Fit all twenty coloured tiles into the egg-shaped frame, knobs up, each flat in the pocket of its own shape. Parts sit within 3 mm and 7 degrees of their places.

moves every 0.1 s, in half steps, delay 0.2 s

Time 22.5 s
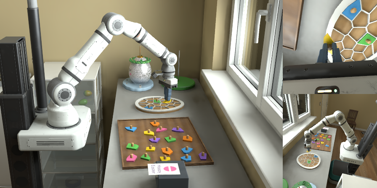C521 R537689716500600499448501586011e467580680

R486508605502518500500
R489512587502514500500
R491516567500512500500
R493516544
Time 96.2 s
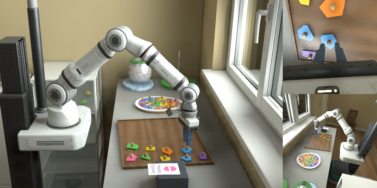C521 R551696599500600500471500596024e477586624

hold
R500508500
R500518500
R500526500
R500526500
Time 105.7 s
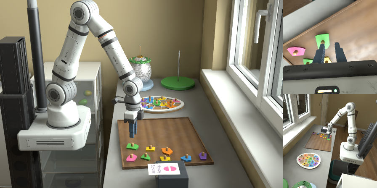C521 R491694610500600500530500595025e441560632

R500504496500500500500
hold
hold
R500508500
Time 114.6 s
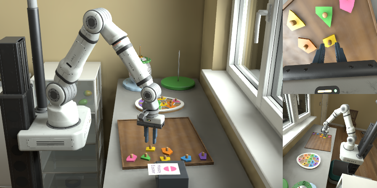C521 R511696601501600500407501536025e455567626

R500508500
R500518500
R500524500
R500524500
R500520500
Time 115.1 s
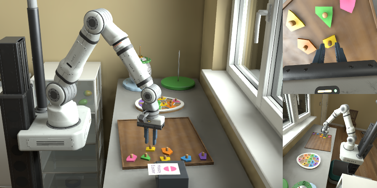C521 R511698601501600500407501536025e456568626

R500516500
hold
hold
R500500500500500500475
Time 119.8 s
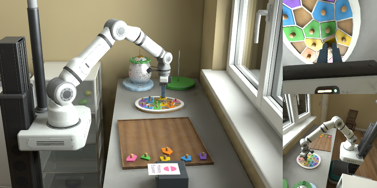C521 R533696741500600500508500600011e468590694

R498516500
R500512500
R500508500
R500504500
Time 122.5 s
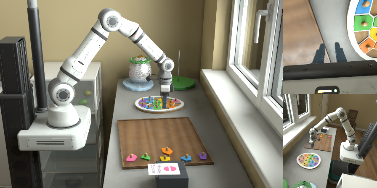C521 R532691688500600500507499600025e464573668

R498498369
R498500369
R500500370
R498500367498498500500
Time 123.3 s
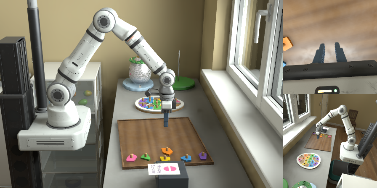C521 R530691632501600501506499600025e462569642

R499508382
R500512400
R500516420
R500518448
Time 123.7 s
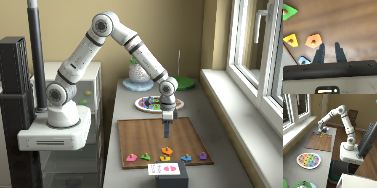C521 R529692607500600500506500600025e463572630

R500518468
hold
R500504496
hold
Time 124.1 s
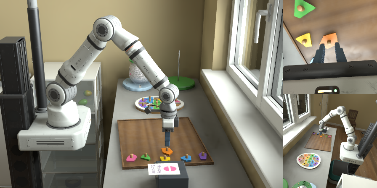C521 R529696597500600500506500600025e465575624

hold
R500508500
R500516500
R498524500
R498526500
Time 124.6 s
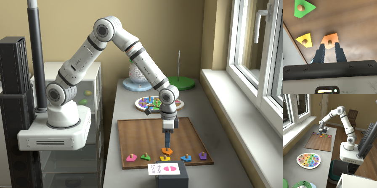C521 R529697596501600500506500600025e465575623

R500522500
R500514500
R500506502
hold
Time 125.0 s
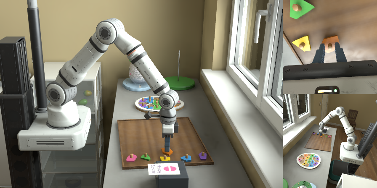C521 R529702596500600500506500600025e468578622

hold
R500498498500498500475
hold
R500500500500500500500
hold
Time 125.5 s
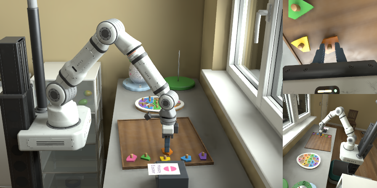C521 R529702596500600500505500600025e468578622

hold
R500500500
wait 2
R500484502
R501466508
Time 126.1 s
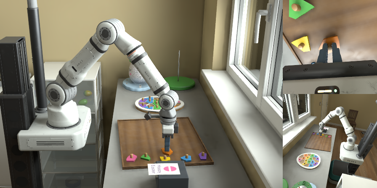C521 R529702596500600500505500600010e468578622

R501448534500502500500
R503444564500506500500
R507454595500510500500
R509470615500514500500
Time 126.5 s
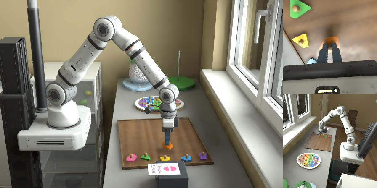C521 R529695601501600500506500600010e465575625

R508484625500516500500
R508492627502514500500
R508498627502514500500
R508500627502514500500
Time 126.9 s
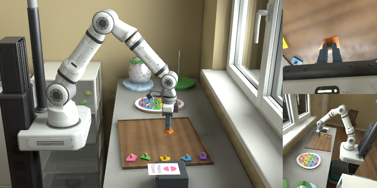C521 R531689625501600499516501599010e462570637

R508500629502514500500
R508500627502516500500
R508500627500516500500
R508500627500514500500
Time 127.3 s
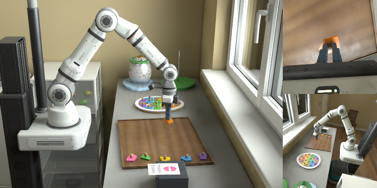C521 R534689652501600500526500596010e462570648

R508500627502514500500
R510500627502514500500
R510500627502514500500
R508500629502514500500
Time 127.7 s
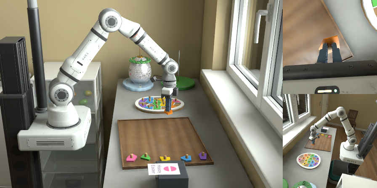C521 R536689679500600500537500593010e464572660

R508500627502516500500
R508500627500516498500
R510502627500514498500
R510502627502514500500
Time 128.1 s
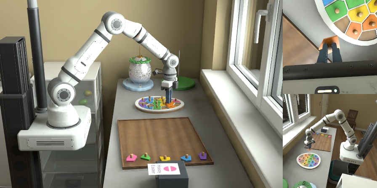C521 R538689705500600500547500588010e467578673

R509504621502514500500
R507508613502512500500
R505512595500510500500
R506516575500508500500
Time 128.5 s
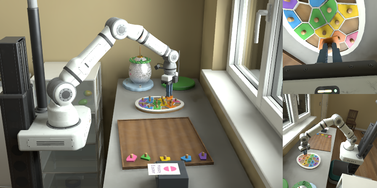C521 R541689731500600500556500583010e470586687

R504518550
R502516530502502498500
R501508512
hold
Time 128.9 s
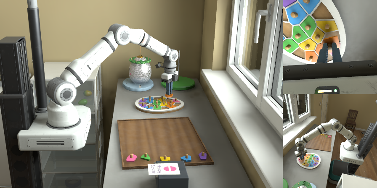C521 R542693746500600500559500580010e473596696

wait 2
R500500500
R500504500
R498514500
R498522500
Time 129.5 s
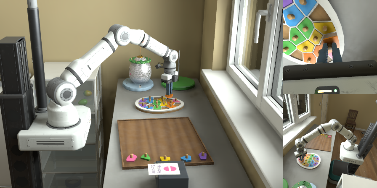C521 R542694747501600501560499580010e473597697

R500524500
R500522500
R500518500
R500514500
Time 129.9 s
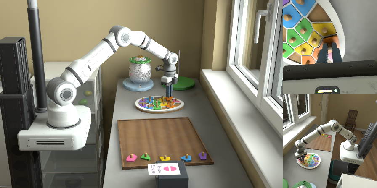C521 R542698747501600501560499580010e474598697

R500510500
R500506500
R500502500
hold
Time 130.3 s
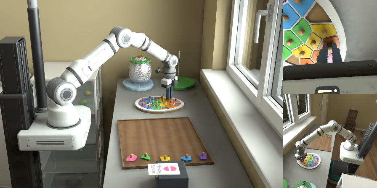C521 R542701747501600501560499580010e474600698

hold
R500500500500500500514
hold
hold
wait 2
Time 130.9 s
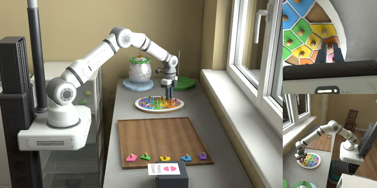C521 R542701747501600501560499580021e475600698

hold
R500484498
R501468490
R507456460500498500500
R512458429500492500500
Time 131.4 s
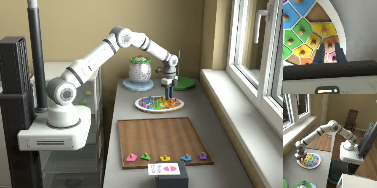C521 R542699746501600500560499580024e474599698

R518468399500486502500
R519480383500484502500
R520490375500482500500
R520494375498480500500
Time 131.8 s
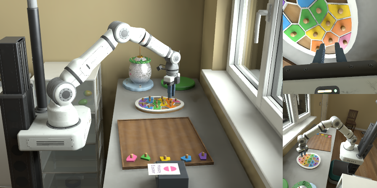C521 R544692730500600501554499584024e473591690

R520498377498480500500
R522500377498482500500
R522500375500482500500
R522498375500480500500
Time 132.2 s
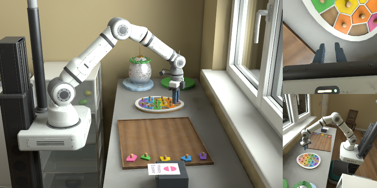C521 R548691704500600500542499591024e474585676

R520500377500480500500
R520500377498482500500
R522498377498482500500
R522500375498480500500
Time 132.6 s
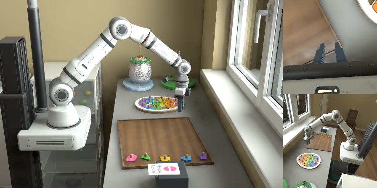C521 R552691678500600501529499596024e475582664

R522500375500480500500
R522500377500482500500
R522498377498482500500
R520500377498482500500
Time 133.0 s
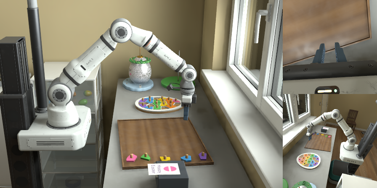C521 R556691652500600501515499599024e477582651

R522500377498480500500
R522500375500480500500
R522500375500482500500
R522502377500482498500
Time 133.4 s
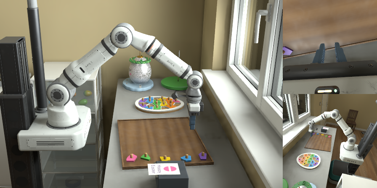C521 R560691626500600500501500600024e480585639

R519506383498482500500
R519508391498484500500
R515514409498486500500
R512516429500490498500
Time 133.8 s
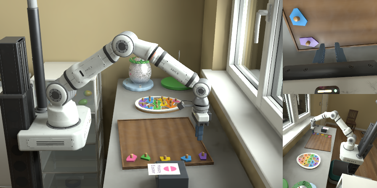C521 R564692600500600500488500599024e483592626

R508516452500494500500
R506514470498496500500
R503510488
hold
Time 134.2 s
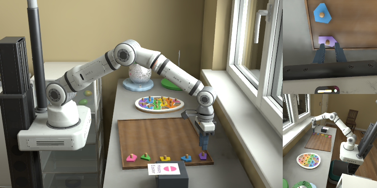C521 R566695587500600500481500598024e486599618

hold
hold
R500508500
R500516500
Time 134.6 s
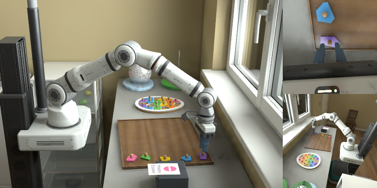C521 R566696586500600499481501598024e487600617

R500524500
R500526500
R500522500
R500514500
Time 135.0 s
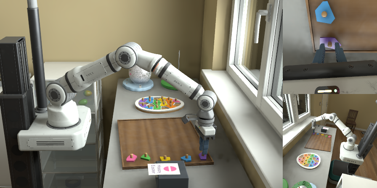C521 R566699586500600499481501598024e487602617

R500506500
hold
R500500500500500500475
hold
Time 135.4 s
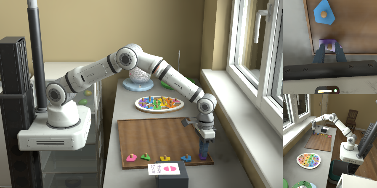C521 R566702586500600499481501598024e488603617

hold
hold
hold
hold
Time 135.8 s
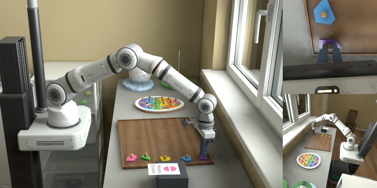C521 R566702586500600499481501598011e488603617

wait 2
R498484500
R496466506500502500500
R486450529500508500500
R475444558500514500500
R461452587500524500500
